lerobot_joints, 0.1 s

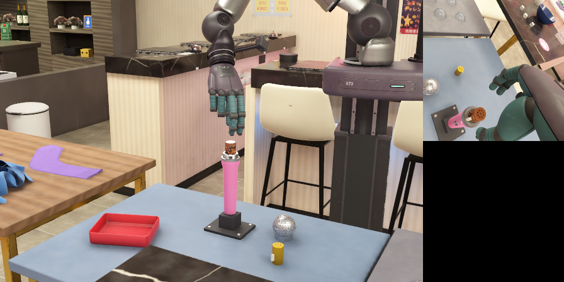R joints 82 51 49 101 -1 31 -76, 461 -256 261, -1 0 -100, 88 48 -1, 63, tips 15 8 124, 23 86 126, 6 86 125, -10 40 66, -21 39 60. Torso joints 828. Base. Camera 1532 87 548, -90 -33 -28, -34 94 0
{"j1.pos": 82.0, "j2.pos": 51.0, "j3.pos": 49.5, "j4.pos": 100.7, "j5.pos": -1.1, "j6.pos": 31.4, "j7.pos": -76.5, "grip.pos": 66, "thumb_x.pos": 14.8, "thumb_y.pos": 7.8, "thumb_z.pos": 124.4, "index_x.pos": 23.3, "index_y.pos": 85.7, "index_z.pos": 125.6, "middle_x.pos": 5.8, "middle_y.pos": 85.6, "middle_z.pos": 125.5, "ring_x.pos": -9.9, "ring_y.pos": 40.5, "ring_z.pos": 66.1, "little_x.pos": -21.4, "little_y.pos": 38.6, "little_z.pos": 59.9, "t1.pos": 827.9, "forward.pos": 0.0, "left.pos": 0.0, "turn_left.pos": 0.0}

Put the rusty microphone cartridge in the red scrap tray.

{"j1.pos": 82.4, "j2.pos": 51.8, "j3.pos": 49.4, "j4.pos": 100.5, "j5.pos": -1.2, "j6.pos": 30.7, "j7.pos": -77.0, "grip.pos": 65, "thumb_x.pos": 14.9, "thumb_y.pos": 7.0, "thumb_z.pos": 124.4, "index_x.pos": 23.3, "index_y.pos": 85.6, "index_z.pos": 125.7, "middle_x.pos": 5.7, "middle_y.pos": 86.2, "middle_z.pos": 125.5, "ring_x.pos": -9.9, "ring_y.pos": 40.5, "ring_z.pos": 66.2, "little_x.pos": -21.1, "little_y.pos": 38.6, "little_z.pos": 59.9, "t1.pos": 828.0, "forward.pos": 0.0, "left.pos": 0.1, "turn_left.pos": 0.0}
